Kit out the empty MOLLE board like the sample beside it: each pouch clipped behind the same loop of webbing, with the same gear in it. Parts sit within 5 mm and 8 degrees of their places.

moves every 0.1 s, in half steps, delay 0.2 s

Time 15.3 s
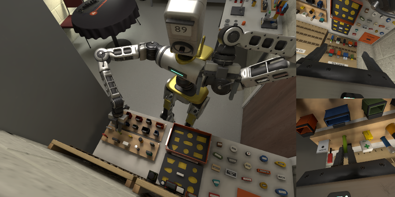C557 R422722329482587454593501464013e413642416 L549629326485585449596500472110e625601341

R521408499
R551426499e511456496
R577454495e514464474
R595484493e513478455
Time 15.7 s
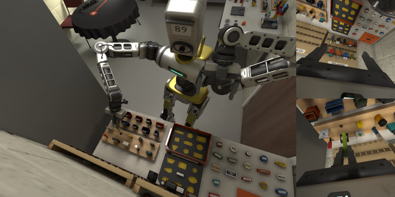C557 R426704329482587453593500464013e414634420 L549629326485585449596500472110e625601341

R602504493e517488441
R604510492e520490433
R604512494499500498500e527494427
R604510494
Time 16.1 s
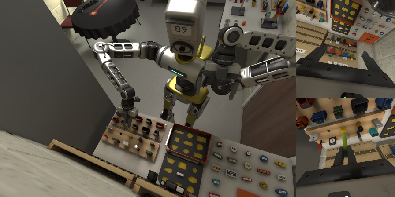C557 R447701328481587454593501464013e418628411 L549629326485585449596500472110e625601341

R604510494 L500500500
R604512494
R593512494
R573514495
